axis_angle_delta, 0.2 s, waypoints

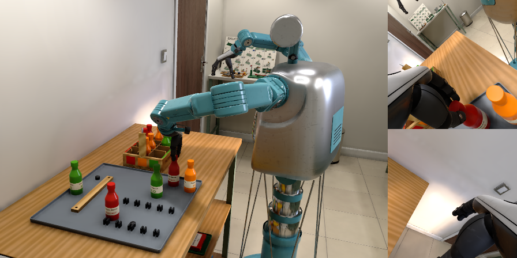R 493 -244 323, 0 0 -100, 100 0 0, 96, tips 15 -12 123, 21 106 124, 4 106 125. L 325 397 129, -1 0 -100, -36 93 0, 18, tips 15 -29 124, 21 -62 126, 4 -62 126. Base. Camera -379 1369 664, 51 -79 -33, -83 -55 4

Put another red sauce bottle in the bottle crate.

left position: 0.0 0.0 0.1; gripper: 0.2; thumb: 0.1 -1.4 -0.4; index: 0.0 0.7 -0.2; middle: 0.1 0.6 -0.3
